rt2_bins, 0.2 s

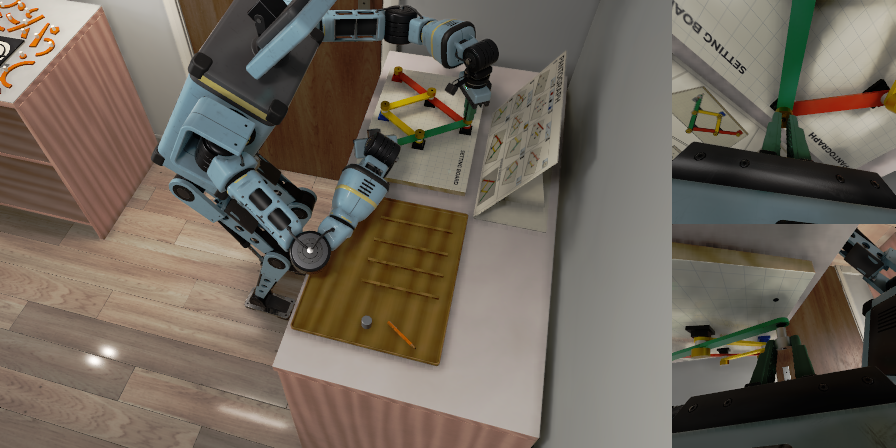R 383 18 92, -31 70 -65, -91 -41 0, 21. L 632 209 84, 0 0 -100, -54 84 0, 9. Base. Camera 652 -1076 1239, -20 56 -80, 96 28 -4

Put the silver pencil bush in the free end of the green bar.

0 128 129 126 128 128 128 219 128 128 128 128 128 128 234 128 128 128
